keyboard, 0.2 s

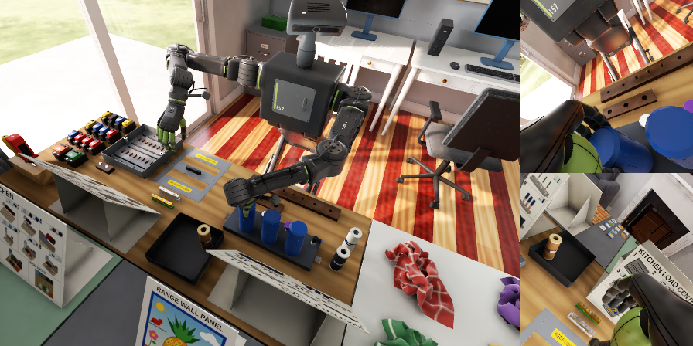R -269 624 739, -1 100 1, -33 0 -94, 52, tips 15 14 124, 21 81 126, 4 81 125, -12 81 122, -28 83 109. L -3 727 536, -2 100 0, -17 0 -98, 53, tips 15 -13 124, 21 -80 126, 4 -81 126, -13 -75 122, -28 -76 109. Base. Camera 891, 4 72 69, 100 -5 0

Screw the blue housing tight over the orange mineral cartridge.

L> r1 e11 x15
